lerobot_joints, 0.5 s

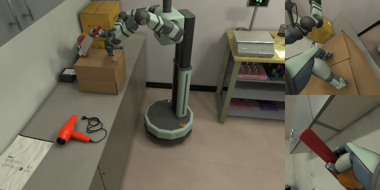R joints 78 37 80 100 -44 21 -54, 611 -11 1233, 44 90 -1, 72 -35 60, 15, tips 9 24 104, 17 52 104, 3 53 106, -11 55 101. L joints 128 12 18 90 -23 -38 -76, 507 58 1063, 0 -3 -100, 4 100 -3, 81, tips 12 9 102, 18 -89 104, 3 -90 105, -10 -90 102. Torso joints 824. Base. Camera 653 1513 1895, -19 -74 -64, -96 28 -4
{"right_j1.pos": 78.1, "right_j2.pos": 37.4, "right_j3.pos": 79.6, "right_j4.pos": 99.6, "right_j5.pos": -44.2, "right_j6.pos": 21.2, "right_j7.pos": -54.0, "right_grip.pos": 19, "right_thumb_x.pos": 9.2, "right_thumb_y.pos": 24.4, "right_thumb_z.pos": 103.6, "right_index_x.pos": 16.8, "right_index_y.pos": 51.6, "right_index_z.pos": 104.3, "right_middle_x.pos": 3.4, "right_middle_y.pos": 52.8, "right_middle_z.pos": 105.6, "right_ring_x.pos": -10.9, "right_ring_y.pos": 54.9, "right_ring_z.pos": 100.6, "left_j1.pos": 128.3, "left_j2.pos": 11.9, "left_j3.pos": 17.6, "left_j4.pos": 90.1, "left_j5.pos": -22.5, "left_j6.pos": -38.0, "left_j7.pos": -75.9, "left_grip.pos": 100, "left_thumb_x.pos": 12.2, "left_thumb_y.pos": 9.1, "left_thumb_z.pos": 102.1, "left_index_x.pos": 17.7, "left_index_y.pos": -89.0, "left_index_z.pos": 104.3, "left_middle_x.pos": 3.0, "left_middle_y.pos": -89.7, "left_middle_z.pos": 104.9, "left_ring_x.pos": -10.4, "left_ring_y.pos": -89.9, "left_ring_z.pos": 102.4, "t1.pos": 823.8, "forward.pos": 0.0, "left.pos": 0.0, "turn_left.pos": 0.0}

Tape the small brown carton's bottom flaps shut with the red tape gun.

{"right_j1.pos": 76.9, "right_j2.pos": 35.7, "right_j3.pos": 78.4, "right_j4.pos": 107.5, "right_j5.pos": -49.0, "right_j6.pos": 27.6, "right_j7.pos": -61.7, "right_grip.pos": 0, "right_thumb_x.pos": 25.1, "right_thumb_y.pos": 71.6, "right_thumb_z.pos": 68.5, "right_index_x.pos": 16.8, "right_index_y.pos": 30.5, "right_index_z.pos": 94.2, "right_middle_x.pos": 4.4, "right_middle_y.pos": 31.9, "right_middle_z.pos": 94.6, "right_ring_x.pos": -10.3, "right_ring_y.pos": 48.8, "right_ring_z.pos": 98.5, "left_j1.pos": 127.1, "left_j2.pos": 12.3, "left_j3.pos": 17.6, "left_j4.pos": 89.6, "left_j5.pos": -22.9, "left_j6.pos": -37.9, "left_j7.pos": -76.3, "left_grip.pos": 100, "left_thumb_x.pos": 12.5, "left_thumb_y.pos": 6.4, "left_thumb_z.pos": 102.3, "left_index_x.pos": 17.9, "left_index_y.pos": -89.0, "left_index_z.pos": 104.3, "left_middle_x.pos": 2.8, "left_middle_y.pos": -88.6, "left_middle_z.pos": 106.0, "left_ring_x.pos": -10.4, "left_ring_y.pos": -89.9, "left_ring_z.pos": 102.4, "t1.pos": 823.2, "forward.pos": 0.0, "left.pos": -0.2, "turn_left.pos": 0.0}
